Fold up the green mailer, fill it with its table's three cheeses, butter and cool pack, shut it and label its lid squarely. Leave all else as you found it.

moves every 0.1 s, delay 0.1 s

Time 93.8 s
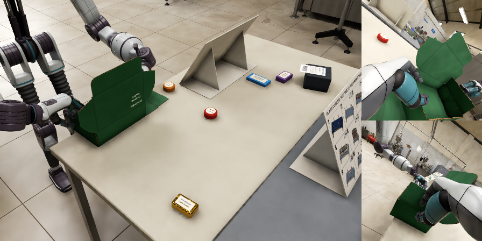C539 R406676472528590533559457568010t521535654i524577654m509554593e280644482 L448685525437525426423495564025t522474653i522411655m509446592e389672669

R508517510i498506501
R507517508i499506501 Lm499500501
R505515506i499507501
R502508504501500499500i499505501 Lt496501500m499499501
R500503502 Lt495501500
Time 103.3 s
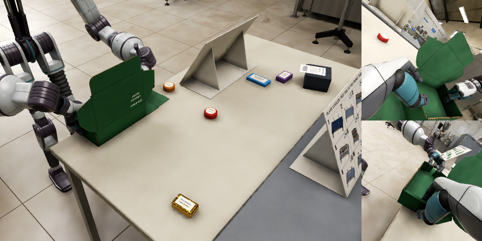C539 R410693477500600499566500576003t524541652i525572653m509556574e287638477 L448685525437524426423495564025t522474653i522410655m509446593e389671669

hold
Rm500499505
Rt500502500 Lm500499500
Rm500499506
Rm500499507 Lt495502500i498499499
Lm500500501
Rm500499508
Rm500499508 Li498499500
R498510499t500500499i500502500m500500509 L499503498
R498501500t499494500i499506501m499500516 L496498495
R499490501t498492501i498507502m499500516 L494492492
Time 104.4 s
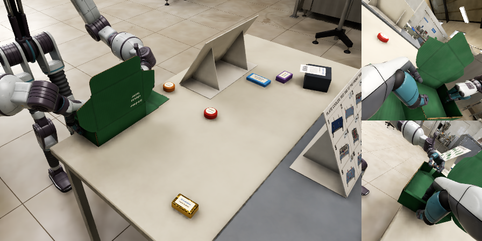C539 R410692477501600499566500575003t523541652i525575653m509554581e287638476 L448685525437524426423494564025t520474653i522410655m509446593e389671669

R500478501501501501500i498506501m499502520 L496483493i499500500
R501467501t499496501i499505501m500503515 L501477501499501499500t501498501i500502500
R503457503500500500500t499494500i499507500m500500502 L512478517499501496500t503499501i500501500
R507460510499500499500t499492500i498509500m500501496 L521485531498502492500t504491499i501509499m500500498
R520476523498500498500t499489500i498511500m500500495 L522491536495505484500t502497500i500502500m500500499
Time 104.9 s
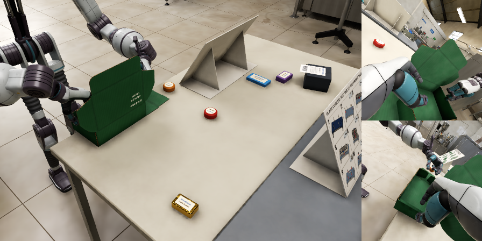C539 R411674478501600498566501575020t521530653i523586655m508556597e287634473 L451675529438527427424500565023t520472653i522412655m509446593e393669673

R531493534498500497500t500489500i499511500m500499497 L517496534493507477500t502495499i501504499e498499506
R537503540498499496500t500489500i499511500m500499498 L512501533492508474500t502488498i502511498m500500498
R533509536497500496500t501490501i500509500m500499498 L509503534492508474500t500499500i500502500m500500501
R520527523497500496500m500499499 L508502535492508474500t500495499i500505499m500500498
R506547510498500497500t500497500i500503500 L507504534493508473500t499507501i498493501m500500502
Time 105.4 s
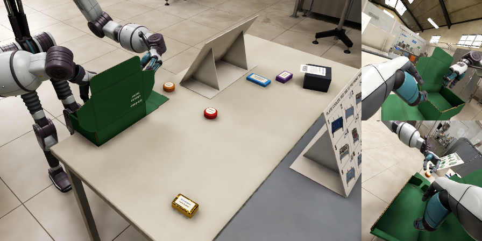C539 R428676494507600493566501575043t521514654i522601655m508555593e299638478 L459674546444543429442541570011t522464652i523420654m509446592e391669676

R498558502499500498500 L507509533493509473500
R498555499 L506514531492509473500i499494501
R498543499 L505521527492509474500
R499528500 L503528524493509474500
R499513501 L501531520493509473500
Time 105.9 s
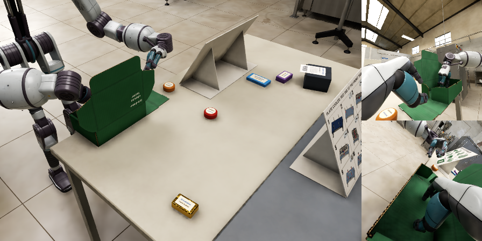C539 R428697494509599493566499575044t521514653i522601655m508554593e297645484 L463681561458555428479571567019t521469653i522414655m509446593e390669676

R498512500 L500534518493508473500
L500536516493508473500
L501532514494508476500
Rt502500500i501502500 L502520508497506485500
hold
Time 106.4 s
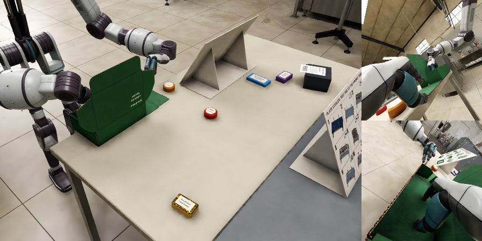C539 R428697494510599492566499575044t520514653i521601654m508554593e297645484 L464696569474559424518580557019t521470653i522414655m509446593e390670673

Ri501503501
Ri501503501
Rt503500501
Lt501501500i500499500
R499511500t503500501i501503500 L503491497501497504500t500504500i499496500
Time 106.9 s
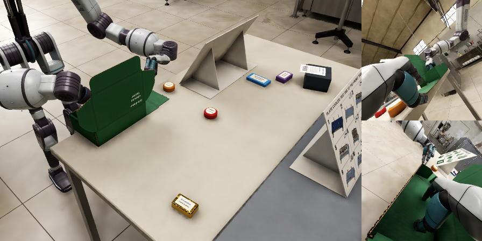C539 R428697494510599493566499575044t520514653i521601655m508554593e297645484 L464696569474560425520580557019t521470653i522414655m509446593e391670673

R499510500 L505475494503492510500t500505500i499495500
Ri501504500 L503472484505487516500
L499484473506483521500
Ri500505501 L494496464507480524500
Rt503500500 L493500461507479525500e473507497
